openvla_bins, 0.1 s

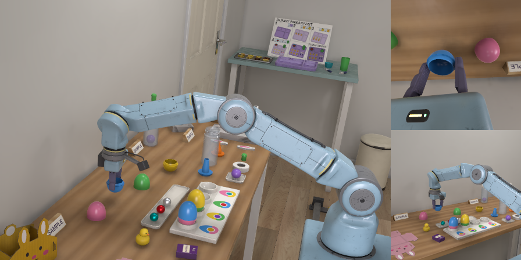R -237 158 1486, -10 93 35, -13 33 -93, 51. Base. Camera 750, 10 -93 -34

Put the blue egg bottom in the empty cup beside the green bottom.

142 125 129 128 131 128 178 128 128 128
